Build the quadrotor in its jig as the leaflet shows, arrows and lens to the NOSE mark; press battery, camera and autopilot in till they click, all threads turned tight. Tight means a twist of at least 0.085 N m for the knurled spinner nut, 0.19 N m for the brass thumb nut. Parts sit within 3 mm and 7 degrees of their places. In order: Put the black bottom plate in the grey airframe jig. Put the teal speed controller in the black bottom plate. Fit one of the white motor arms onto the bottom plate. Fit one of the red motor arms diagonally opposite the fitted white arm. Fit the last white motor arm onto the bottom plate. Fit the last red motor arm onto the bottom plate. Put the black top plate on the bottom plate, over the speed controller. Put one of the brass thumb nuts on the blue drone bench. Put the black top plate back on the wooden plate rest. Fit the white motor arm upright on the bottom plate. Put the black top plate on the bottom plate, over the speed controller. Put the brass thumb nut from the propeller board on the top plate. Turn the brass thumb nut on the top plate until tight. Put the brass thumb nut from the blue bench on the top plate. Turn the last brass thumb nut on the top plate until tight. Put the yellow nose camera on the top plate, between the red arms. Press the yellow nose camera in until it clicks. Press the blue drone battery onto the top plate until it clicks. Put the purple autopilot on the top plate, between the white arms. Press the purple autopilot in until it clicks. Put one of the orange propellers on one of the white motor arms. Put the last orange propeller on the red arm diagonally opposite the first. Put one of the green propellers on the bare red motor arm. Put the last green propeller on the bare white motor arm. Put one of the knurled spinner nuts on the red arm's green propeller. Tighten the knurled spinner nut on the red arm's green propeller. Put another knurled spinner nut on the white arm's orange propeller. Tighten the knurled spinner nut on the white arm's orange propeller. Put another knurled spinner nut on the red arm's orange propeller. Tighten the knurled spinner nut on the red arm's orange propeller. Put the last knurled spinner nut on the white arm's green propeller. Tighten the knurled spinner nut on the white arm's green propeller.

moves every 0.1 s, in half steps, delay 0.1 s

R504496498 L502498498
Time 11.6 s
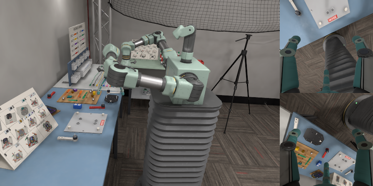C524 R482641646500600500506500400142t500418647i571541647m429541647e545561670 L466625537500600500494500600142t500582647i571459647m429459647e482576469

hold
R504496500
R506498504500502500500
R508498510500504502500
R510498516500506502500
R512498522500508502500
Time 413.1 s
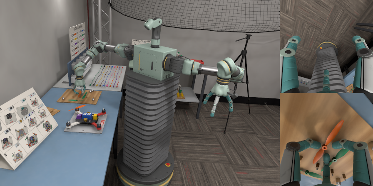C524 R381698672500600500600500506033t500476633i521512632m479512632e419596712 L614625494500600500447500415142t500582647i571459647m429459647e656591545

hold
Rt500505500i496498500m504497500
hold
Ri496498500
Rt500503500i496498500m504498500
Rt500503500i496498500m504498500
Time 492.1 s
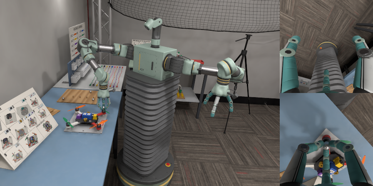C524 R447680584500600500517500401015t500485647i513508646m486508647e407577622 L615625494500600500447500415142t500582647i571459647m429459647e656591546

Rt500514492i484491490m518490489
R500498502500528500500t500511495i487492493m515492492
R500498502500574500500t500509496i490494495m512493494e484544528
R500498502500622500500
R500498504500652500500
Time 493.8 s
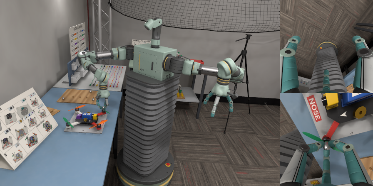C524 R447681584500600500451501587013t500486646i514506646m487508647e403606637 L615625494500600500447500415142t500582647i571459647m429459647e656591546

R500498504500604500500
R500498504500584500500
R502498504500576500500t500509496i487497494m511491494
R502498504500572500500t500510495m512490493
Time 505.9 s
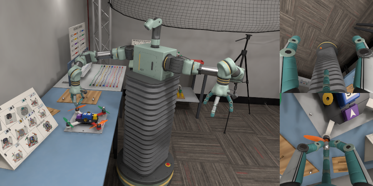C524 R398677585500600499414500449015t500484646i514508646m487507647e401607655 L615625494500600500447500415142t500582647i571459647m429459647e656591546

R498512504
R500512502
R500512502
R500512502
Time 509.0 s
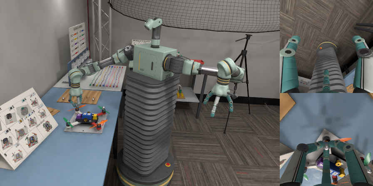C524 R397680585499600500599501483014t500485646i514508646m487507647e410633654 L615625494500600500447500415142t500582647i571459647m429459647e656591546

R500500502500666500500
R500500502500666500500t500506497i492497496m507494496
R500500502498668500500t500502499i497499499m503498499
R500500502500652500500t500499500i501500500m500501500e496492500
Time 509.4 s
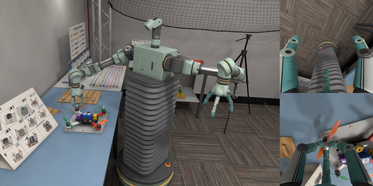C524 R397680585500600500549501413015t500484646i514507646m487507647e410634653 L615625494500600500447500415142t500582647i571459647m429459647e656591546

R500498502500568500500t500498500i502501500m498501500e480458508
R500496502500470500500t500497500i503503500m497502500e464420510
R500494504500390500500t500496500i503503500m496502500
R500494506500352498500t500495500i504503500m494503500e470422508
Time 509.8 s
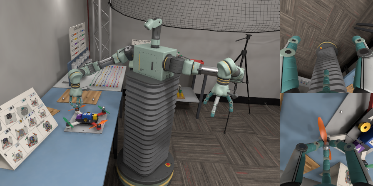C524 R397681585499600501518501402021t500481646i516509646m485509647e406625654 L615625494500600500447500415142t500582647i571459647m429459647e656591546

R502494506500338498500
R500496504500334498500i502501501m497502500
R500496502500332498500i501501501m499501500
R500498502500332500500
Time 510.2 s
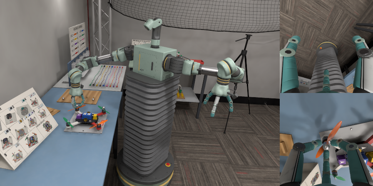C524 R397680585499600501586501449030t500477646i520511646m480511647e403617655 L615625494500600500447500415142t500582647i571459647m429459647e656591546

R500498502500332500500
R500498504500334500500
R500496504500334500500
R500496504500332500500
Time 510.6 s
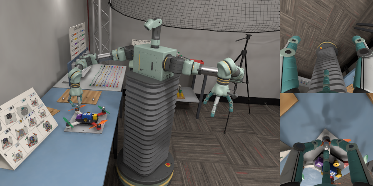C524 R397680585499600500594501535030t500477646i520512647m480512647e402611655 L615625494500600500447500415142t500582647i571459647m429459647e656591546

R500498502498332500500
R500498502500332498500
R500498502500332498500
R500498502500332500500
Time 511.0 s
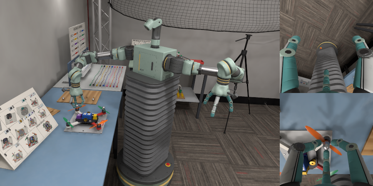C524 R397680585500600500531500595030t500477646i520512647m480512647e401607654 L615625494500600500447500415142t500582647i571459647m429459647e656591546

R500498502500332500500
R500498502498332500500
R500496502500332500500
R500498504500332500500
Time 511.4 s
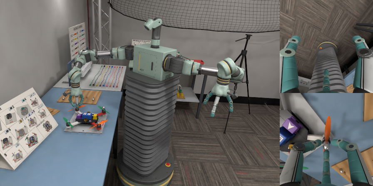C524 R397680585500600500455500589030t500477646i520512647m480512647e400603654 L615625494500600500447500415142t500582647i571459647m429459647e656591546

R500498502500332500500
R500498502500332498500t500503501i496498500m504498500
R500498502500334498500t500504501i495497500m505497500
R500498502500342500500t500504501i495497500m505497500
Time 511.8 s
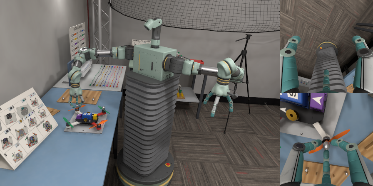C524 R397680585500600500402500520029t500477646i519511647m481511647e400600652 L615625494500600500447500415142t500582647i571459647m429459647e656591546

R500498502500382500500t500506500i495497500m505497500
R500498504500430500500t500506500i495497500m505497500
Rt500506500i495497500m505497500
Rt500503498i497498498m504498498
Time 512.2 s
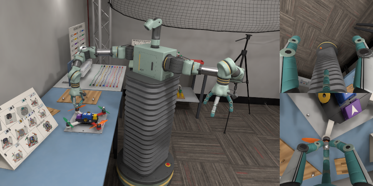C524 R397680585500600500414501450017t500484648i514508648m486508648e400596651 L615625494500600500447500415142t500582647i571459647m429459647e656591546

Rt500505496i493495495m508496495
Rt500509495i489493493m512494493
R502498502500528500500t500507497i491494495m509496495
R502496502500574500500
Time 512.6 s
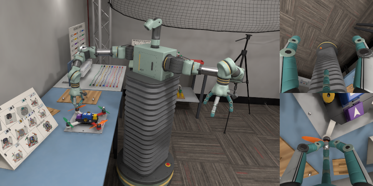C524 R397680585501600501414501448015t500485646i513508647m487507647e400597651 L615625494500600500447500415142t500582647i571459647m429459647e656591546

R502498502500622500500
R500498502500650500500
R500498502500664500500
R500498502500666500500t500507497i489494495m510495495
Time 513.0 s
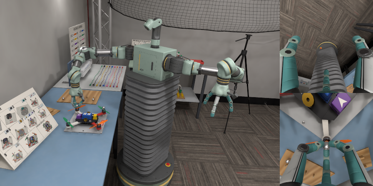C524 R397680585501600500400501506015t500485647i513508647m487508647e400600652 L615625494500600500447500415142t500582647i571459647m429459647e656591546

R500498502500668502500t500508496i488494493m511494494
R500498502500668502500i488493493
R500498502500668502500
R500498502500668500500
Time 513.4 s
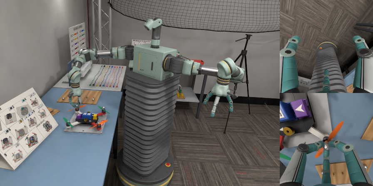C524 R397680585500600500442500581014t500485646i513507647m487507646e400604654 L615625494500600500447500415142t500582647i571459647m429459647e656591546

R500498502500668500500i488494494
R500498504500668500500
R500498504500668502500
R500498504500668502500
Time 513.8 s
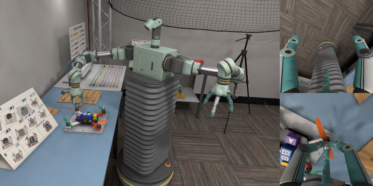C524 R397680585500600500527500596014t500485646i513507647m487507646e401608655 L615625494500600500447500415142t500582647i571459647m429459647e656591546

R500498504500668500500
R500498504500668500500
R500498504500668500500
R502498502500668500500
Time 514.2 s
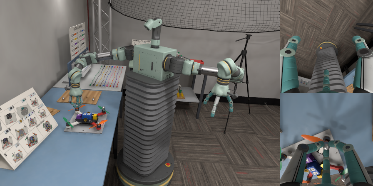C524 R397680585500600500592500539014t500485646i513507647m487507646e402613655 L615625494500600500447500415142t500582647i571459647m429459647e656591546

R502498502500668500500
R502498502500668500500
R500498502500668500500t500504498i494497497m506497497
R500498502500668500500t500501500i499500500m500500501
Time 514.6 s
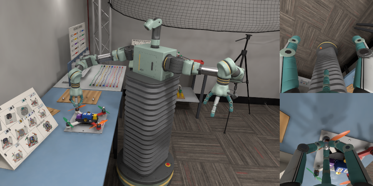C524 R397680585500600500588501452014t500485646i513507647m487507646e403618655 L615625494500600500447500415142t500582647i571459647m429459647e656591546

R500498502500614500500t500499500i501501500m499501500
R502498502500520500500t500497500i502501500m497501500
R502498502500426500500t500496499i503502499m497502499
R500498502500364500500t500494500i505503500m494503500
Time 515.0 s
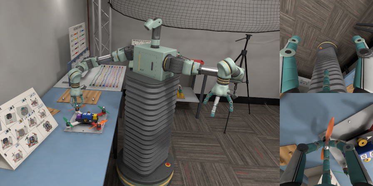C524 R397680585500600501552501415019t500482647i515508647m485508647e404620655 L615625494500600500447500415142t500582647i571459647m429459647e656591546

R500496504500340500500
R500496504500334500500i503502500m497502500
R500496504500334500500
R500496502500334500500
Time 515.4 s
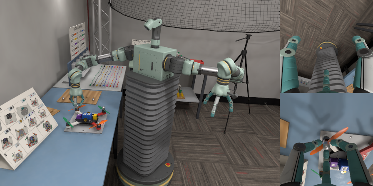C524 R397680585499600501598501480030t500477647i520511647m480511647e402614655 L615625494500600500447500415142t500582647i571459647m429459647e656591546

R500498502498332500500
R500498502498332500500
R500498502500332500500
R500498502500332500500
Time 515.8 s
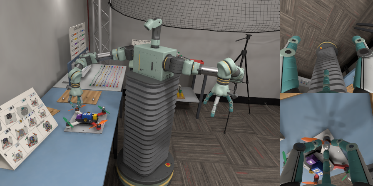C524 R397680585499600500577501564030t500477647i520511647m480511646e401609655 L615625494500600500447500415142t500582647i571459647m429459647e656591546

R500498502500332500500
R500498502500332500500
R500498504500332500500
R500496504500332500500
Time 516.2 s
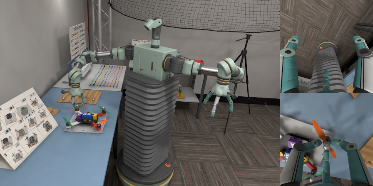C524 R397680585500600500498500600030t500477647i520511647m480511646e400605654 L615625494500600500447500415142t500582647i571459647m429459647e656591546

R500498502500332500500
R500498502500332498500
R500498502500332498500
R500498502500332500500
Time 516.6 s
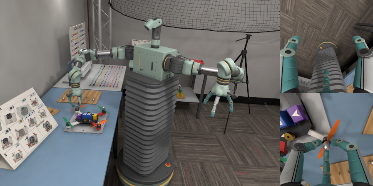C524 R397680585500600500420500560030t500477647i520511647m480511646e400601653 L615625494500600500447500415142t500582647i571459647m429459647e656591546

R500498504500332500500
R500496502500334500500
R500496502500334500500t500505500i496498500m504498500
R500498502500334500500
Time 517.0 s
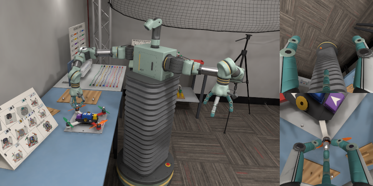C524 R397680585500600500401500486030t500477647i520511647m480511646e400598652 L615625494500600500447500415142t500582647i571459647m429459647e656591546

R500498502500358500500t500506500i496498500m504498500
R500498504500406500500t500505500i496497500m504497500
Rt500505500i496497500m504497500
Rt500501500i496497500m504497500
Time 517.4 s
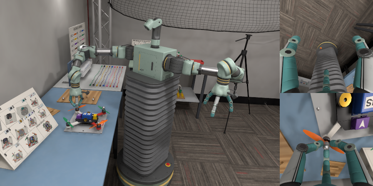C524 R397680585500600500442500418018t500483647i515509647m485509647e400595650 L615625494500600500447500415142t500582647i571459647m429459647e656591546

R500498502t500502499i499500499m501500499
Rt500505497i495497497m505497497
R500500502500508500500t500509496i491495495m509495495
R500498502500550500500t500513494i486492492m514492492
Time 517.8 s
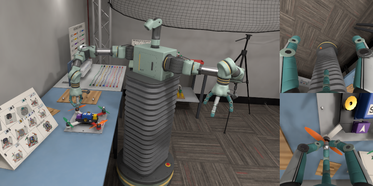C524 R397680585500600501445501416016t500484647i514508646m486508646e400595650 L615625494500600500447500415142t500582647i571459647m429459647e656591546

R500498502500598500500t500514493i485491491m515491491
R500498502500638500500
R500498502500658500500
R500498502500666500500t500512494
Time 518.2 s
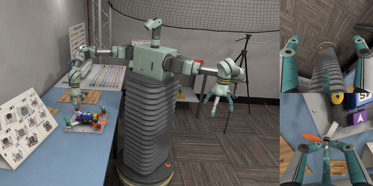C524 R397680585500600501412501452014t500486646i513507646m487508646e400597651 L615625494500600500447500415142t500582647i571459647m429459647e656591546

R500498502498668500500
R500498504498668500500
R500498504500668500500
R500498504500668500500
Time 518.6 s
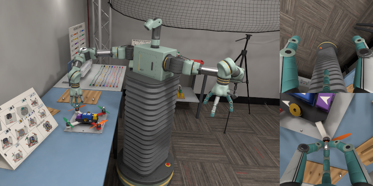C524 R397681585501600500408501538014t500486646i513507646m487508646e400601653 L615625494500600500447500415142t500582647i571459647m429459647e656591546

R500498502500668500500
R500498502500668500500
R502498502500668500500
R502498502500668500500
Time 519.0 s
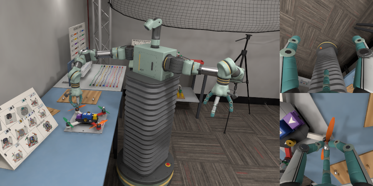C524 R397681585500600499462501592014t500486646i513507646m488508646e400604654 L615625494500600500447500415142t500582647i571459647m429459647e656591546

R502498502500668500500m514489491
R502498502500668500500
R502498502500668500500
R502498502500668500500
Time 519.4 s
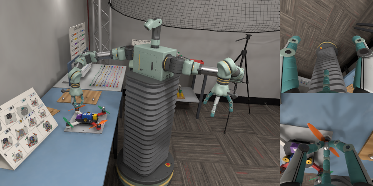C524 R397681585500600499558501582014t500485646i513507646m487508646e401609655 L615625494500600500447500415142t500582647i571459647m429459647e656591546

R500498502500668500500
R500498502500668500500
R500498502500668500500i485493492
R500498502500668500500
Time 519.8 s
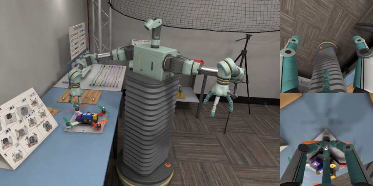C524 R397681585499600500600501506014t500485646i513507646m487508646e402614656 L615625494500600500447500415142t500582647i571459647m429459647e656591546

R500498502500668500500t500509496i488494494m510492494
R500500502500668500500t500503499i496498498m504497498
R500500502500652500500t500499500i501500500m499500500
R500498502500568500500t500498500i502501500m498501500
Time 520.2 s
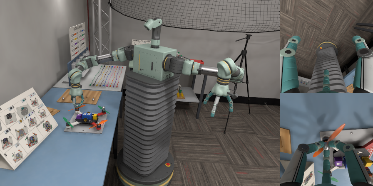C524 R397681585499600500567501426015t500485647i514508646m487508646e404620655 L615625494500600500447500415142t500582647i571459647m429459647e656591546

R500498502500470500500t500497500i503501500m497501500
R500498502500388500500t500496500i503502500m496502500
R500496502500350500500t500494500i504503500m495502500
R500496502500336500500
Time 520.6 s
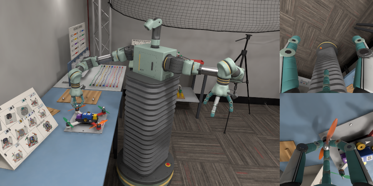C524 R397681585499600501573501432023t500481647i517509646m484510646e403618655 L615625494500600500447500415142t500582647i571459647m429459647e656591546

R500496502500334500500
R500498504500332500500
R500498504500332500500
R500498504500332500500
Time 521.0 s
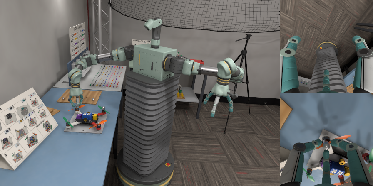C524 R397681585499600500599501514029t500477647i519511646m481511646e402612655 L615625494500600500447500415142t500582647i571459647m429459647e656591546

R500498502500332500500
R500498502500334500500
R500498502500334500500
R500498502500334498500
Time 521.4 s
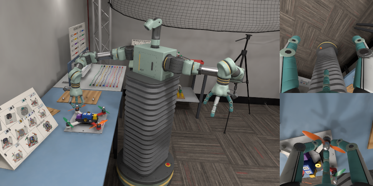C524 R397681585499600500551501586029t500477647i519511646m481511646e401608655 L615625494500600500447500415142t500582647i571459647m429459647e656591546

R500496502500332498500
R500496502500332498500
R500498502498332500500
R500498502498332500500
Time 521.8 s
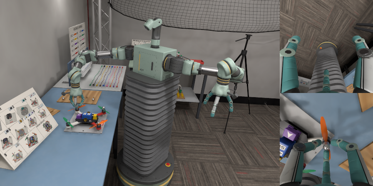C524 R397681585500600500476500597030t500477647i519511646m481511646e400604654 L615625494500600500447500415142t500582647i571459647m429459647e656591546

R500498502498332500500
R502498504500332500500
R500498504500332500500
R500498502500332500500
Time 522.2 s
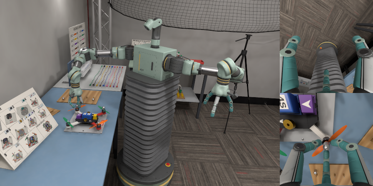C524 R397681585500600500405501531030t500477647i519511646m481511646e400599652 L615625494500600500447500415142t500582647i571459647m429459647e656591546

R500498502500332500500t500505500i497498501m503498501
R500496502500332500500
R500498502500340500500t500506500i496498500m504498500
R500496502500382500500t500506500i494497500m505497500
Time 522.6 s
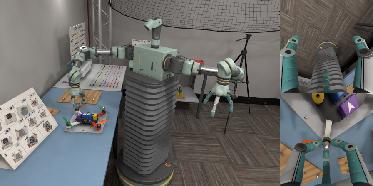C524 R397681585500600500416500445023t500481647i517510647m483510647e400596651 L615625494500600500447500415142t500582647i571459647m429459647e656591546

R500498502t500505500m505497500
R500498502500472500500t500501500i495497500m505497500
Rt500503499i498498499m503499499
Rt500508496i492495495m509496495
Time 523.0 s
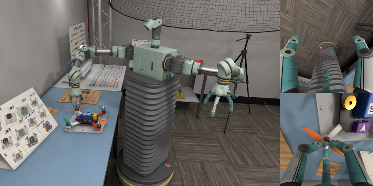C524 R397680585500600500445500417016t500483648i513508648m486508648e400595650 L615625494500600500447500415142t500582647i571459647m429459647e656591546

Rt500513494i487492492m514493492
Rt500515493i484490490m517491490
R500498502500526500500t500514493
R500496502500574500500
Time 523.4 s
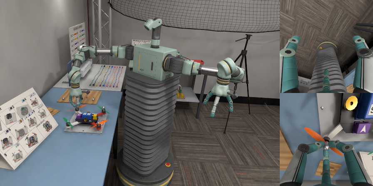C524 R397681585500600501445501416014t500485647i513507647m487507647e400595650 L615625494500600500447500415142t500582647i571459647m429459647e656591546

R500496502500622500500
R500498502500652500500
R500498502500664500500t500512494i485492491m514491491
R500498504500666500500t500513493i483492490m515490490
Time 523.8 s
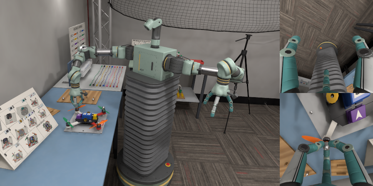C524 R397681585501600501408501462014t500486647i513506647m487508647e400597651 L615625494500600500447500415142t500582647i571459647m429459647e656591546

R500498504500668500500
R500498504500668502500t500513494
R500498504500668502500
R502496504500668502500
